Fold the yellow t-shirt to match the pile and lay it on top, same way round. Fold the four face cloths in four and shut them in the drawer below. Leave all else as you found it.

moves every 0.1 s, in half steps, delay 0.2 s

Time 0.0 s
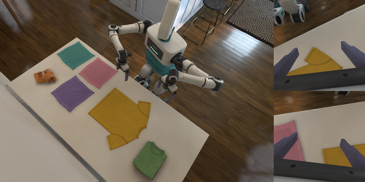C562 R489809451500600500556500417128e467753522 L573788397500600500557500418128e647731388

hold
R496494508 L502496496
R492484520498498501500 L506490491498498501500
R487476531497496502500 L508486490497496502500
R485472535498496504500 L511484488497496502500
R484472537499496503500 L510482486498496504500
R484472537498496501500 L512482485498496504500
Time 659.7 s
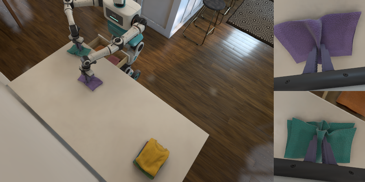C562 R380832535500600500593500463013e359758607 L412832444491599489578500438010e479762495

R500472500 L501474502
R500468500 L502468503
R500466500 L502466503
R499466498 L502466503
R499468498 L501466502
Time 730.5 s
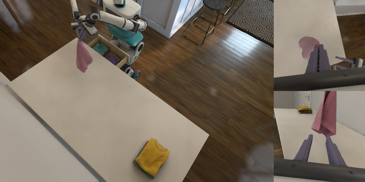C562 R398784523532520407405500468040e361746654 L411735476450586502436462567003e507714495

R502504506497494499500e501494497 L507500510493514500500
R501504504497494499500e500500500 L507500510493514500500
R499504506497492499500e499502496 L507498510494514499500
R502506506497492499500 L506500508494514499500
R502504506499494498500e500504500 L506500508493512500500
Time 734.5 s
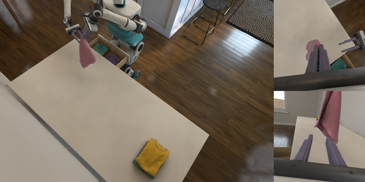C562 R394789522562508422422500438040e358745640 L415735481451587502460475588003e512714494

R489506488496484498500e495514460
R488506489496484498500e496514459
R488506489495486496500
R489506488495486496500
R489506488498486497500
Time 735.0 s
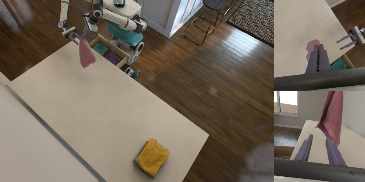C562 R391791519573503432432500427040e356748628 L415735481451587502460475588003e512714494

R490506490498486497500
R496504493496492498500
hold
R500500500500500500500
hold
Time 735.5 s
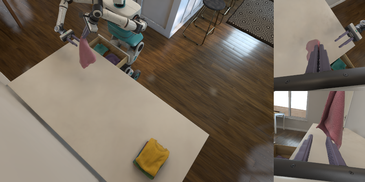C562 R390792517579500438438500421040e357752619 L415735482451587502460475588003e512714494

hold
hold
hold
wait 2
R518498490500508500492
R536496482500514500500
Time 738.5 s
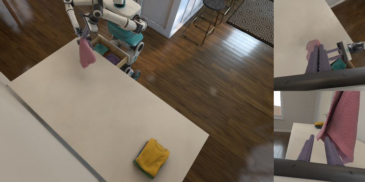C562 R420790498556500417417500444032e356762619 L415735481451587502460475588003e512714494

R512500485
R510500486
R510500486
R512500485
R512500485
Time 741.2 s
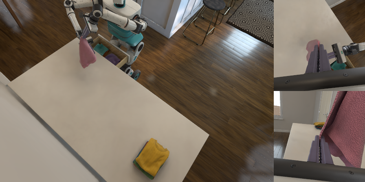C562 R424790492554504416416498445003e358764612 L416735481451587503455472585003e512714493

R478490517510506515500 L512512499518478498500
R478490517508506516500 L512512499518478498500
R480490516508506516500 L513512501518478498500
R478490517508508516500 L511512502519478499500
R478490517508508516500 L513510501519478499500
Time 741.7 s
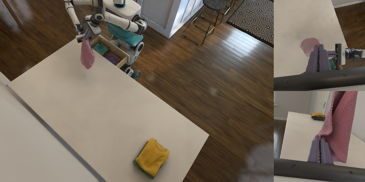C562 R419787496548517414414491450003e356758621 L419739482452587508440461570003e516716491

R478490517508508516500 L513510501518478498500
R478488517507508517500 L512512499518478498500
R475490517507508517500 L510512500518478498500
R475490517507508517500 L511512502518478498500
R479490519510506518500 L511512502518478498500
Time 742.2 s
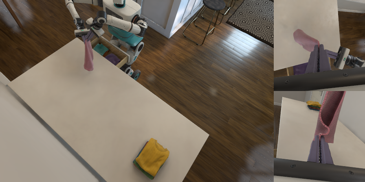C562 R412785501537531412412481456003e356757628 L422742482451586512427452548003e520718489

R478490517510506518500 L512512499518478498500
R478490517510506518500 L512512499518478498500
R478490517508504519500 L513510501518478498500
R478490517511502519500 L513510501517478500500
R478490517511502519500 L510510500517480500500
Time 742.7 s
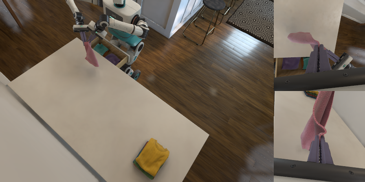C562 R406782506527543414414470458003e356750632 L425745482450585516418447523003e525720488

R480490516511502519500 L511512502518480498500
R482488517512502518500 L509512503518478498500e519500499
R483488514512502518500 L508512504518480498500
R485488513512500518500 L508512504518482495500
R486488512514498517500 L507514503518482495500
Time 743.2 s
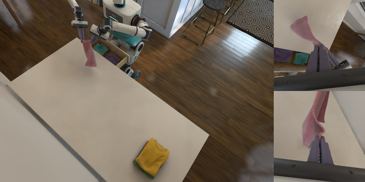C562 R400778511515558420420459455003e357743633 L428748483447583520415447495003e531722487

R488486511514498517500 L506514505518482495500
R488484508514498517500e508466487 L507512507518482495500
R488486508516496516500 L504512507518482495500
R488486511516496513500 L503514505517482496500
R488486511518496512500 L504514507517482496500
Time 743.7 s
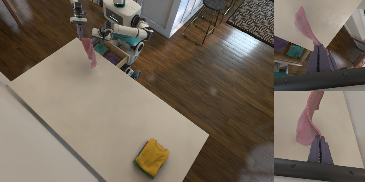C562 R397775514508570429428454447003e359736630 L430752484447581525416454471003e533723486

R490486510518496512500 L506512508518482495500
R490486510518496509500 L504512507518482495500
R491486511520498508500 L503514505518482495500
R491486511519496506500 L504514507518482495500
R491486511519496504500 L506512505517482496500
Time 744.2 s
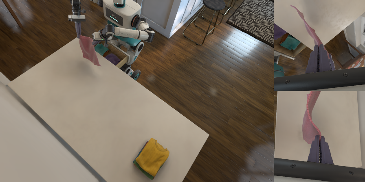C562 R394771517503581441434458438003e362729624 L431756486446579529420463452003e536725485

R489486512521496503500 L504512507517482496500
R489484512522496500500 L504514507518482495500
R491484511522496497500 L504514507518482495500
R492486513523496494500 L504512507518482495500
R493484512522496493500 L505512504518482495500
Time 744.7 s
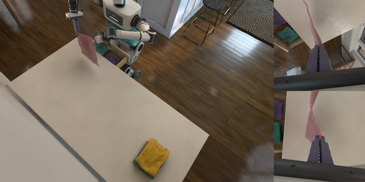C562 R391766520505592461437473428003e365724617 L432760488444576533430478432003e540727485

R493484512522494490500 L503514505518482495500
R493486512521494488500 L504512507517484496500
R496492508513498491500 L502508503511490498500
hold
R500500500
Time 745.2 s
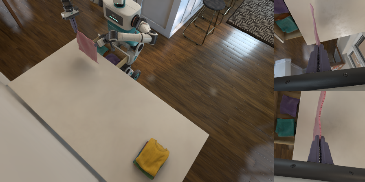C562 R390763523515596476438490422003e368723609 L433762489442574535439490421003e543729485

hold
hold
hold
hold
hold
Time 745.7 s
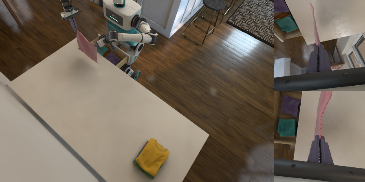C562 R390763523514596476438490422003e368723609 L433762489442574535439490422003e543729485

hold
hold
hold
R501502502 L502500503
R508506512503500501500 L510506510501500497500
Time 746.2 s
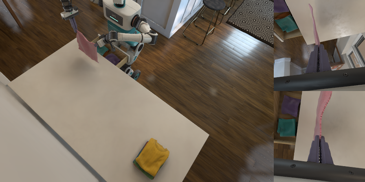C562 R390763523514596476438490422003e368723609 L433762489442574535439490422003e543729485

R515512522506500501500e500494514 L518512519502500496500
R518514526507498500500 L521514524502500496500
R518514526506498498500 L521514524501500494500
R518516526506500498500 L520514523503500493500
R517516525507500500500 L519516521503500493500e516496506
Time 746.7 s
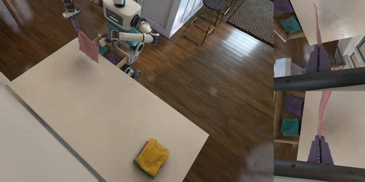C562 R393766528514597480438493422003e367722612 L437765494445575536439492421003e547730485

R515516522 L518516519
R512518518506500501500 L516516516502500496500
R506520513504500499500 L510520510
R502522503 L503522505
R498522497 L499522498
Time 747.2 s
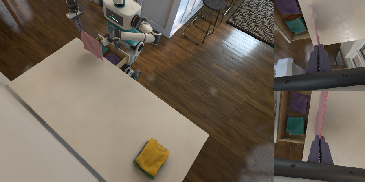C562 R397771534514598484438496421003e366723614 L442770499448577537438496421003e550731486

R494518492 L494520492
R489516488 L490518485
R486516483 L487514480
R484512480 L484512480
R483510478 L483510478
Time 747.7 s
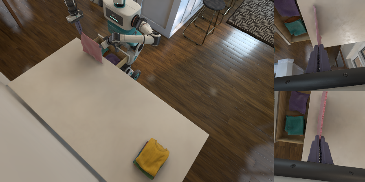C562 R394776530514598485438496421003e365726612 L439775495448577537438496421003e548732485

R481510476 L481508476
R480510475 L480510475
R480508475 L480510475
R480510475 L480510475
R480510475 L480510475
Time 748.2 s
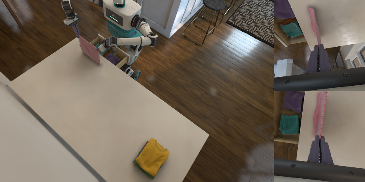C562 R390779524514598485438497421003e366728607 L434778489448577538438496422003e542733483

R480512475 L480512475
R481514476 L480514475
R481516476 L480516475
R480516475498500501500 L481518476
R480518475e506504484 L481518476
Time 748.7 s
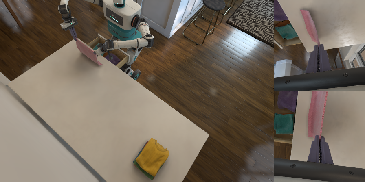C562 R384783517514598485438496421003e367730601 L428782482448577537438496422003e535735481

R480518475 L480518475498500501500
R480518475 L480518475
R480520475498500501500 L482520474
R481522476 L480520475498498501500
R480520477 L481522476
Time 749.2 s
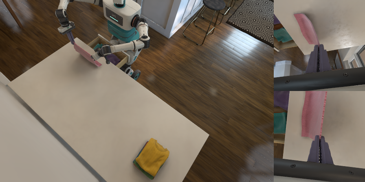C562 R379788510514598484438496421003e369732596 L424787476448577537438495422003e528738480

R483522478 L483522478
R484524480498500501500 L484524480
R485524481 L484524480498500501500
R486524483498500501500 L487524480
R486526483 L488526482
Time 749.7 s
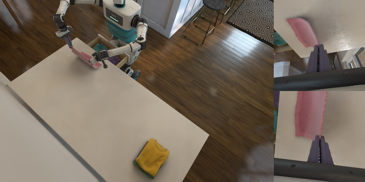C562 R374795504513598483439494421003e370736591 L418794469447576536438494422003e522742479

R486528483498500501500 L487526485498498501500
R486526483 L486526483
R489526483498500501500 L488526482497500499500
R487528485 L489528483
R487526485499500503500 L489528483498500501500
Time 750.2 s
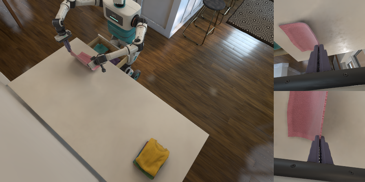C562 R370802499512597481439493421003e371741587 L415801464446577535438493422003e516746479

R487524485 L487524485
R489520488498500501500 L491522487498498501500
R493518490 L493518490
R497514495497500502500 L497514495497500502500
R500508500 L500508500495500503500
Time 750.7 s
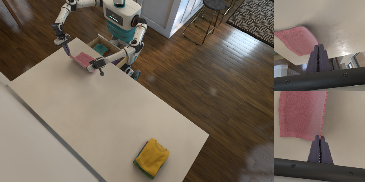C562 R367808496511597480439491421003e373745583 L412807461445577534439491422003e512750479

R504502507495500503500 L506502505495500503500
R508498512493500504500 L510498510495500503500
R510496515495500503500 L512496514495500503500e532486497
R513496515495500503500 L513496515495500503500e530482499
R514496517495500503500 L514496517496500505500e535488498
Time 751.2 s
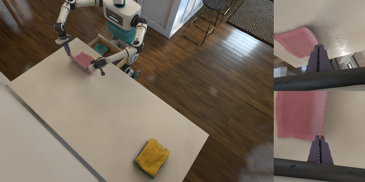C562 R369808498507597476439485422003e369743589 L414807463443576530439485422003e518749479

R513494520495500503500 L515496519496500505500e535492498
R513494520495500503500 L514494517495500503500e532490500
R514496517495500503500 L513494515495500503500e529496500
L508498512497500502500e519500499
R502498503 Le507500500
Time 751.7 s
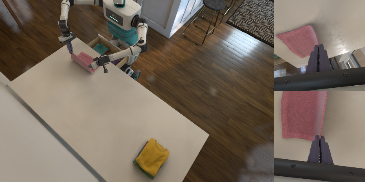C562 R373807503504596471439479423003e365741597 L418806468440575527439480423003e527746478

L500500500
hold
hold
hold
R506506508496500505500 L507504510495500503500
R511510519491498508500e488492532 L515510522492498506500
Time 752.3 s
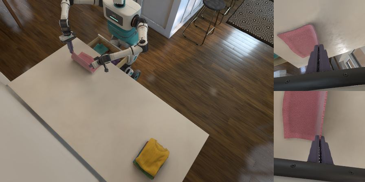C562 R373807503504596471440479423003e365741598 L418806469440575527440479423003e528746478

R514508524490498507500e486490541 L516510528491498508500
R514508524490498507500 L516508528491500508500
R514512524490498507500 L515510526490500507500
R514512524492500506500 L515510526492498506500
R513510523492500506500 L515512526493498507500
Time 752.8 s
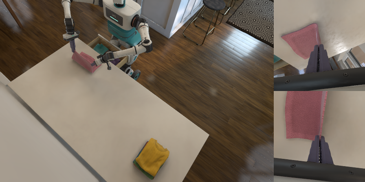C562 R377810509498593463443468425003e362739607 L422809475435573520442469425003e538745479

R512514521493498507500 L514514524491500508500
R509516520493498507500 L513516523490500507500
R511518519490500507500 L513518523492500506500
R511520519490500507500 L512518521492500506500
R510522518491500508500 L511520517490500507500
